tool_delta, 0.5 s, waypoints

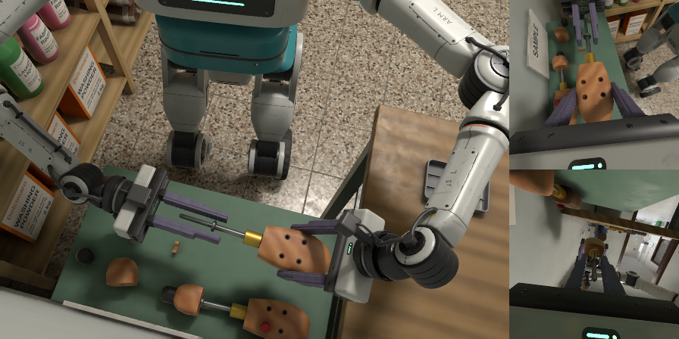R -38 760 194, 95 0 -31, 30 7 95, 30. L 95 762 151, -55 81 18, 31 -1 95, 73. Base. Camera 907, 3 93 37, 100 -4 0

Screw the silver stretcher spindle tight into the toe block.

R500500500500500374500 L500500500500500500490 B500500500
